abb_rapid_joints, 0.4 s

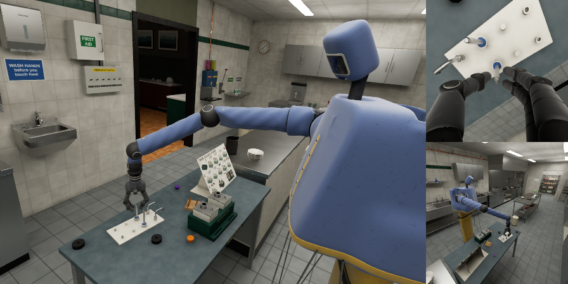R joints 86 10 -121 53 -62 15 106, 968 -103 92, 0 0 -100, 85 53 0, 22, tips 0 -23 176, 15 21 178, -15 21 178. Torso joints 911. Base. Camera 250 842 921, 28 -90 -34, -94 -32 8
MoveAbsJ [86.0,10.1,-120.8,52.8,-61.7,15.0,105.9], vmax, fine, tool0;
g_MoveTo 21.9;
Set_thumb [0.0,-23.1,176.2];
Set_index [15.2,21.2,177.9];
Set_middle [-15.2,21.4,178.1];
Set_torso [910.7];
Set_base [0.0,0.0,0.0];

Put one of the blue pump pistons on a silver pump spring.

MoveAbsJ [85.8,10.2,-120.8,52.9,-61.4,14.7,105.9], vmax, fine, tool0;
g_MoveTo 22.4;
Set_thumb [0.0,-23.4,176.3];
Set_index [15.2,21.8,178.2];
Set_middle [-15.2,21.7,178.2];
